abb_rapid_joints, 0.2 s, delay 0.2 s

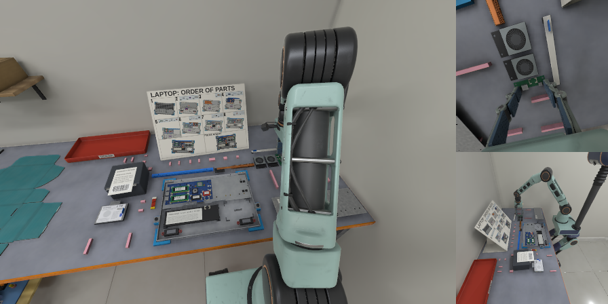R joints 8 34 -14 96 0 48 -110, 520 -204 824, 0 -14 -99, 100 0 0, 58. Torso joints 243. Base. Camera 1 123 1383, 71 -10 -69, -14 -99 0
MoveAbsJ [8.3,34.2,-13.8,96.3,0.2,47.7,-110.0], vmax, fine, tool0;
g_MoveTo 58.3;
Set_torso [243.1];
Set_base [0.0,0.0,0.0];

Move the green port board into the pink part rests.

MoveAbsJ [8.2,33.6,-13.8,96.1,0.0,48.5,-109.9], vmax, fine, tool0;
g_MoveTo 59.2;
Set_base [-0.2,0.0,0.0];
